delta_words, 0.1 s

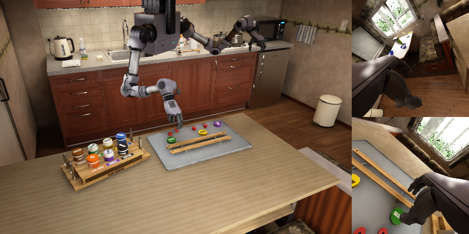R 4 712 1228, -1 100 0, 46 0 -89, 59, tips 15 10 125, 24 84 125, 5 84 125, -11 40 66, -27 37 59. L 588 459 1867, 0 100 0, -81 0 58, 66, tips 15 -6 125, 24 -88 125, 5 -87 126, -11 -40 66, -27 -38 59. Base. Camera 1673, 0 48 88, 100 -1 0

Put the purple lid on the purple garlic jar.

R right 31 down 3 away 10 ccw 9 close 1t500500500i500500500m500500500r500500500l500500500 L right 0 tipaway 0t500500500i500499500m500500499r500500499l500500500 B500500500
